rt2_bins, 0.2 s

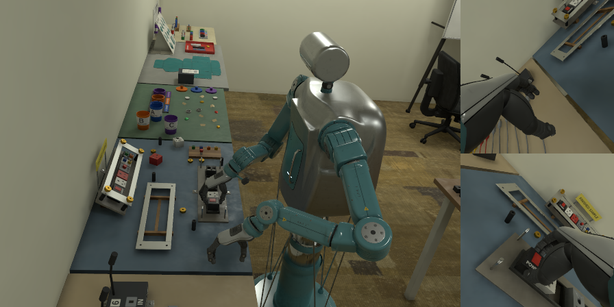R 404 -33 50, 0 0 -100, 100 1 0, 39, tips 16 19 124, 21 73 125, 4 73 125. L 381 359 122, 0 0 -100, -100 1 0, 73, tips 15 -3 124, 21 -91 126, 4 -91 125. Base. Camera 530 1299 1023, -11 -87 -49, -99 8 9

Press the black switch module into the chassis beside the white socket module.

0 128 127 125 128 129 128 193 129 136 122 128 122 125 129 124 127 128 128 128 128 128 128 62 128 128 128 128 128 128 128 128 128 128 128 128
